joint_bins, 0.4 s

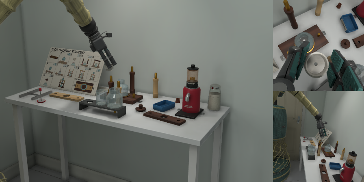R joints 140 12 35 103 104 47 87, 821 -58 225, 47 -13 -87, -26 -97 1, 47. Torso joints 509. Camera 122 -1739 631, 43 85 -30, 89 -45 0

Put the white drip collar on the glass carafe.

100 128 139 93 128 120 76 101 128
